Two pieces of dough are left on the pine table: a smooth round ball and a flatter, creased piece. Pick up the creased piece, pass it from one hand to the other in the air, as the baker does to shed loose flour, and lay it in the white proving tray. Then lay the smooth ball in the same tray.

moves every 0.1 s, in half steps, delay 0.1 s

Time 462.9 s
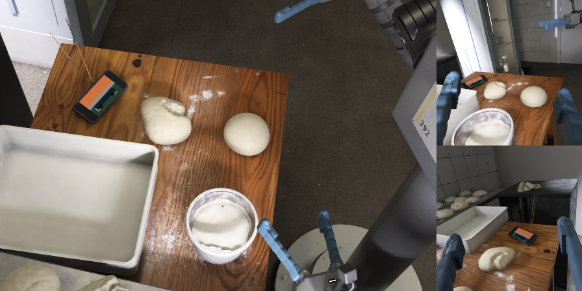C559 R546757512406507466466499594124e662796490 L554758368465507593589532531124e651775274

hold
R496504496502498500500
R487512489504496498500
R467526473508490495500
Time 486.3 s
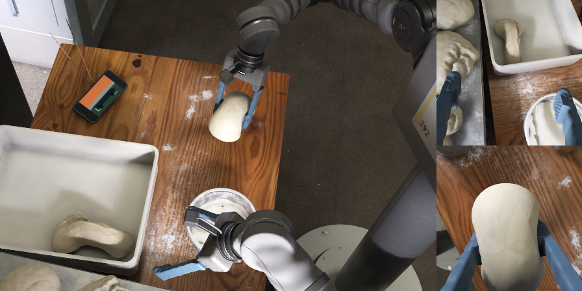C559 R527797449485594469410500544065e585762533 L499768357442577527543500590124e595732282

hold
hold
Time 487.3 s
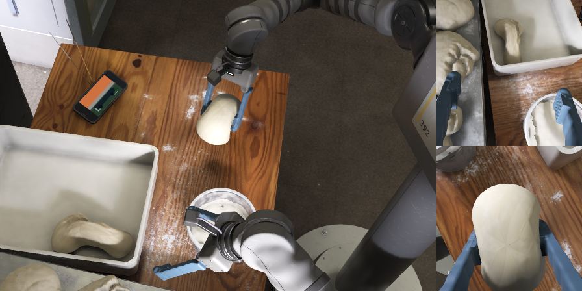C559 R517795444483593467411500545064e575764525 L499768357442577527543500590124e595732282

R381484437496506502500e407482431
R379488436496506504500e414482426
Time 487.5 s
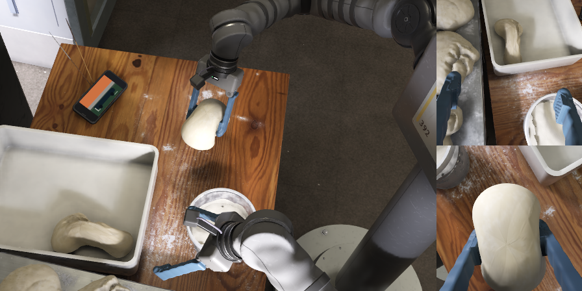C559 R507793439483593467412501547064e566763519 L499768357442577527543500590124e595732282

R379492436496508504500e420478426
R379494436496508504500e424478423
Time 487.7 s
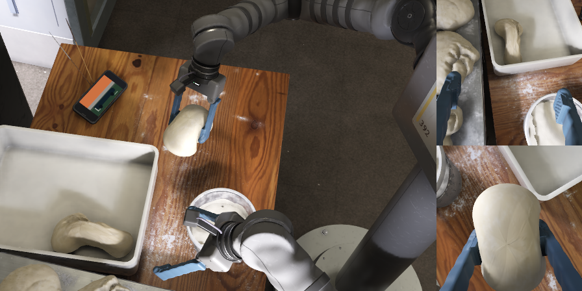C559 R497793433482592466412501548064e559761512 L499768357442577527543500590124e595732282

R379496436496508504500e428472421
R379496438496506504500e433470416
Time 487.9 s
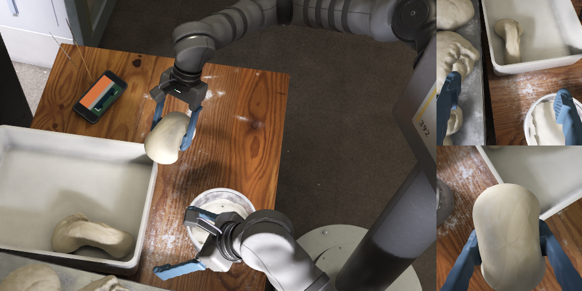C559 R487793428481592466414501550064e553759505 L499768357442577527543500590124e595732282

R381504437496506504500e441478409
R387516439496506504500e449478409
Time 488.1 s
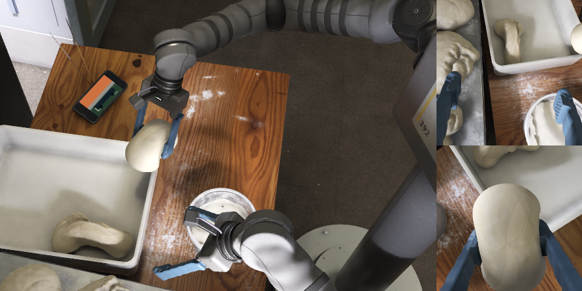C559 R476793422480592465414501552064e547756497 L499768357442577527543500590124e595732282

R404542445496506504500e462490417
R423566455496506504500e477506428
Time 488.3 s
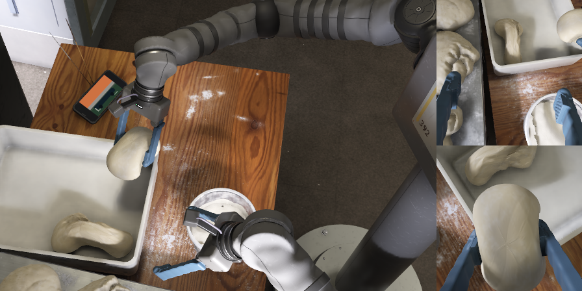C559 R467794417479591465415501553064e543755489 L499768357442577527543500590124e595732282

R450590467
R472602477
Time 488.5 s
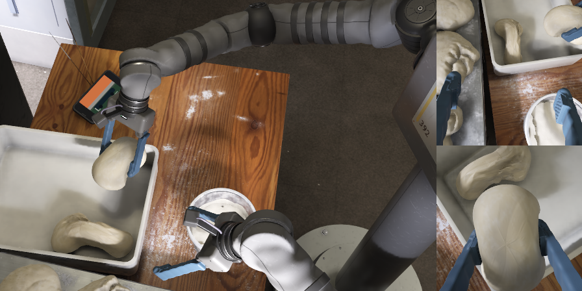C559 R460800413478591464416501554064e541756483 L499768357442577527543500590124e595732282

R486604485
R493598491
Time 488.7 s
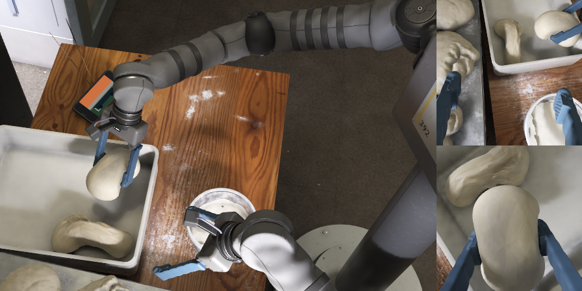C559 R458809411477591464416500555064e542759480 L499768357442577527543500590124e595732282

R497582494
R500566496
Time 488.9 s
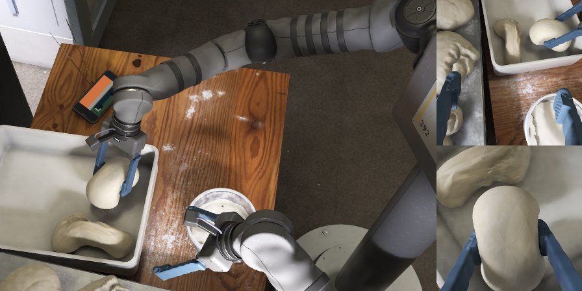C559 R457818410477590464416500555064e543762478 L499768357442577527543500590124e595732282

R500542500
R500526502
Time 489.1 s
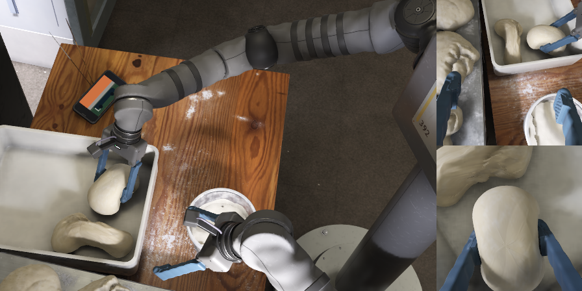C559 R457824410477590464416500555064e544764477 L499768357442577527543500590124e595732282

R500510500
hold
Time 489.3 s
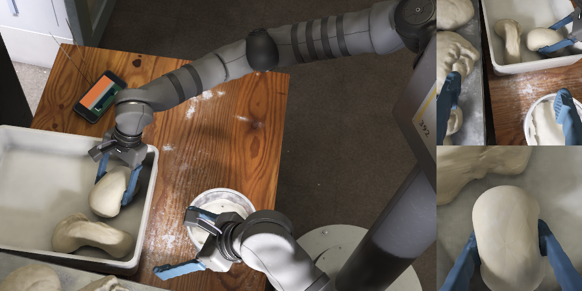C559 R457825410476590464416500555064e544764476 L499768357442577527543500590124e595732282

hold
hold
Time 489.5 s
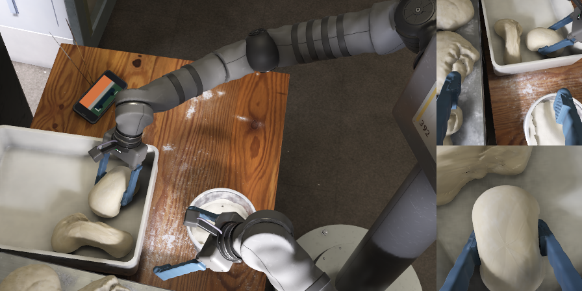C559 R457825410476590464416500555064e544764476 L499768357442577527543500590124e595732282

R502506502500500500521
hold
hold
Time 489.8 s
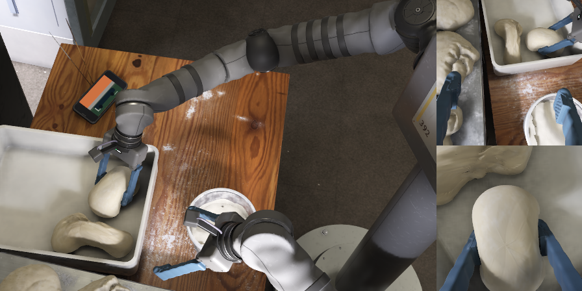C559 R457826410476590464416500555064e544765476 L499768357442577527543500590124e595732282

R500504500
hold
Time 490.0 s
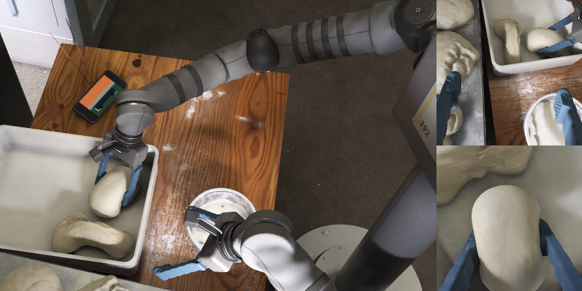C559 R457826410476590464416500555084e544765476 L499768357442577527543500590124e595732282

hold
R500496500
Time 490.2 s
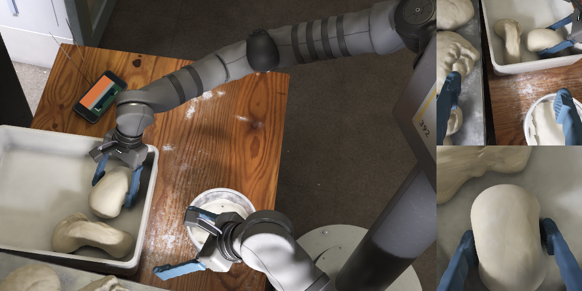C559 R457826410476590464416500555085e544765476 L499768357442577527543500590124e595732282

R502486504
R505472508
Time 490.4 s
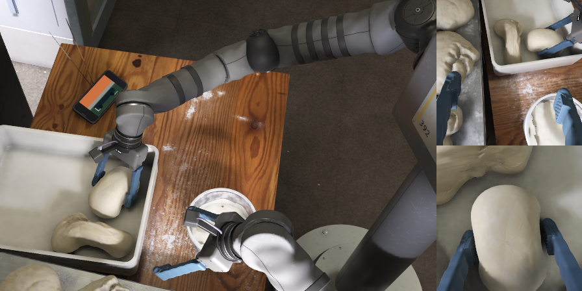C559 R457826410476590464416500555085e544765477 L499768357442577527543500590124e595732282

R510444515
R514418523500500500507e498476542
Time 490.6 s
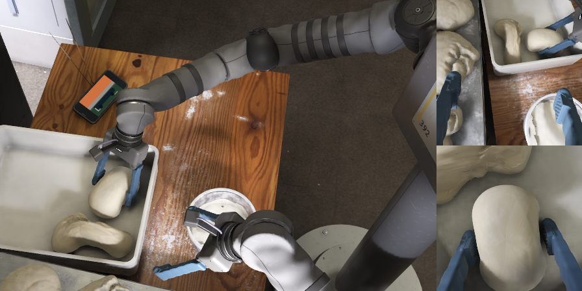C559 R458823411476590464416500555085e544764479 L499768357442577527543500590124e595732282

R519394532e498468557
R526386540500500500520e498462562
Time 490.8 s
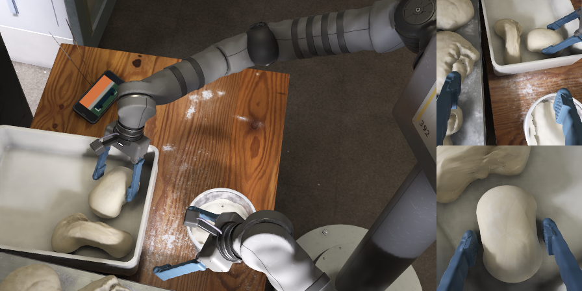C559 R459816413476590464416500555085e544761484 L499768357442577528543500590124e595732282

R533384547e503456568
R538388555500498498518e505454572
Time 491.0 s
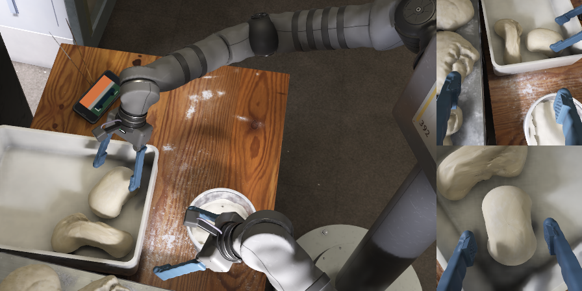C559 R461806416475590464417499555105e544758490 L499768357442577528543500590124e595732282

R538396559e509454569
R536406557500498498505e510458563
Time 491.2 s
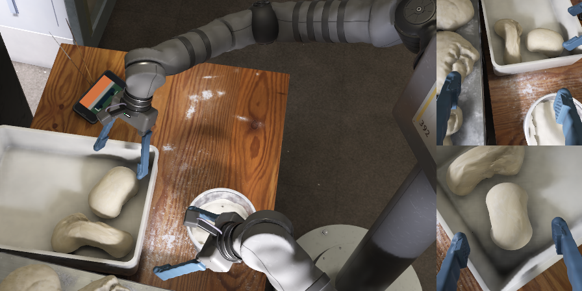C559 R464796421475590464416499555119e545754496 L499768357442577528543500590124e595732282

R530428543
R521450530500500498500
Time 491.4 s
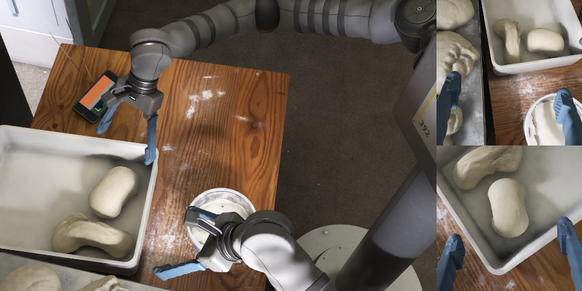C559 R468788426475590464416499555124e546751501 L499768357442577528543500590124e595732282

R512474515
hold
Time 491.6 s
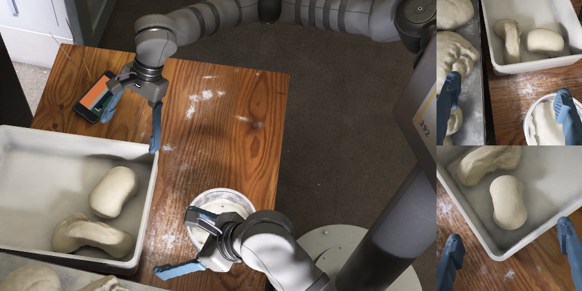C559 R469784428476590464416499555124e547749503 L499768357442577528543500590124e595732282

hold
hold
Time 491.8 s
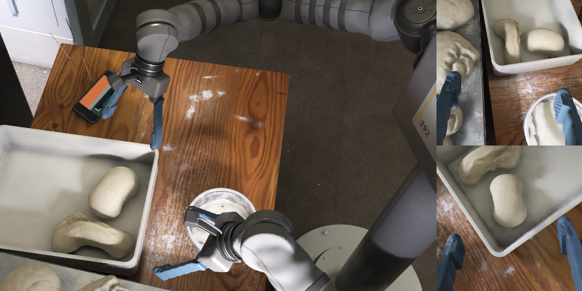C559 R470784429476590464416500555124e547749503 L499768357442577527543500590124e595732282

hold
hold
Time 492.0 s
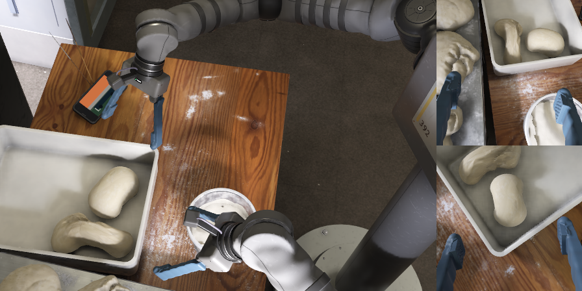C559 R470784429476590464416500555124e547749503 L499768357442577527543500590124e595732282

hold
hold
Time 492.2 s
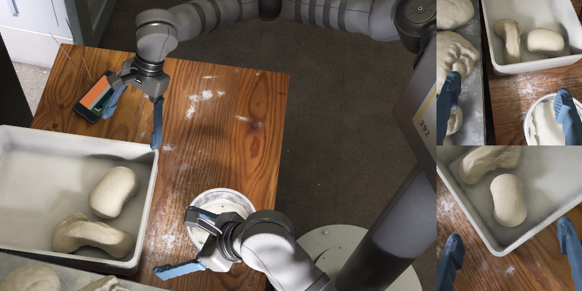C559 R470784429476590464416500555124e547749503 L499768357442577527543500590124e595732282

hold
hold
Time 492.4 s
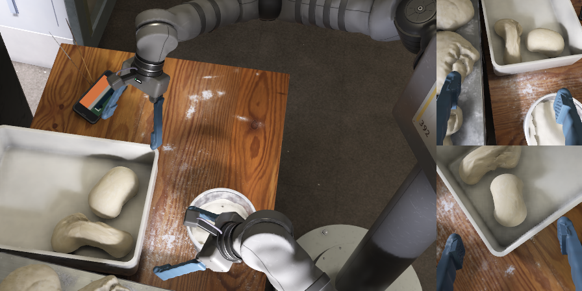C559 R470784429476590464416500555124e547749503 L499768357442577527543500590124e595732282

hold
hold
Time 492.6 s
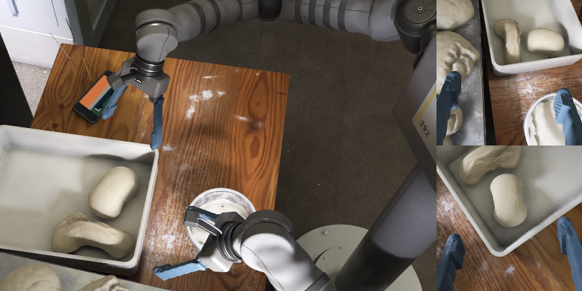C559 R470784429476590464416500555124e547749503 L499768357442577527543500590124e595732282

done
